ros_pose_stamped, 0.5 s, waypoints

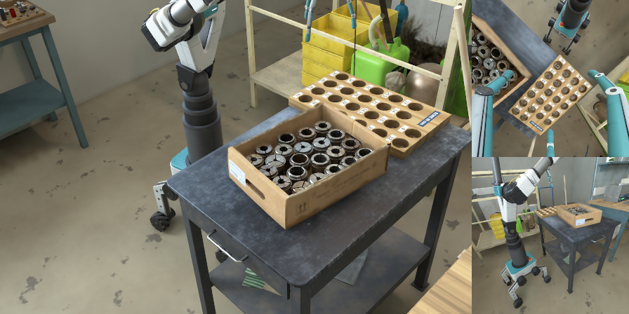R 520 66 1106, 0 0 -100, 0 100 0, 175, tips 0 -96 200, 83 48 200, -83 48 200. Base. Camera 1197 -1257 1771, -50 61 -62, 81 58 -8
pose: {position: {x: 0.5196, y: 0.0658, z: 1.1064}, orientation: {x: 0.000, y: -1.000, z: -0.001, w: 0.001}}
gripper: {position: 0.1749}
thumb: {thumb_x: 0.0000, thumb_y: -0.0962, thumb_z: 0.1996}
index: {index_x: 0.0832, index_y: 0.0480, index_z: 0.1996}
middle: {middle_x: -0.0832, middle_y: 0.0480, middle_z: 0.1996}
base: {forward: 0.0000, left: 0.0000, turn_left: 0.000}

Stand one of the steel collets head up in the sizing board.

pose: {position: {x: 0.5197, y: 0.0655, z: 1.1064}, orientation: {x: 0.000, y: -1.000, z: -0.001, w: 0.001}}
base: {forward: 0.0689, left: 0.1051, turn_left: -0.113}
